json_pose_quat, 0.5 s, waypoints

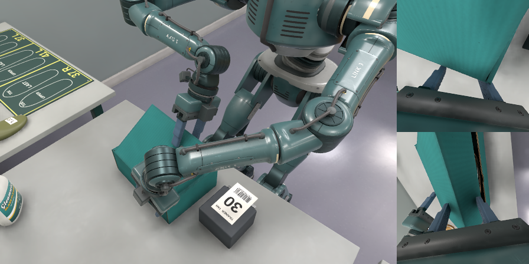R 454 17 155, 40 -1 -92, -92 2 -40, 58. L 602 49 75, 1 -36 -93, 2 93 -36, 70. Base. Camera 763 390 666, -48 -51 -71, -73 69 0
{"right": {"position": [0.454, 0.017, 0.155], "rotation": [0.142, -0.686, 0.698, -0.146], "gripper": 0.058}, "left": {"position": [0.602, 0.049, 0.075], "rotation": [0.008, 0.010, 0.983, -0.183], "gripper": 0.070}, "base": [0.000, 0.000, 0.000]}

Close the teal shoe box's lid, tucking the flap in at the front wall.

{"right": {"position": [0.454, 0.017, 0.150], "rotation": [0.152, -0.681, 0.698, -0.160], "gripper": 0.048}, "left": {"position": [0.601, 0.048, 0.074], "rotation": [0.007, 0.009, 0.983, -0.183]}}
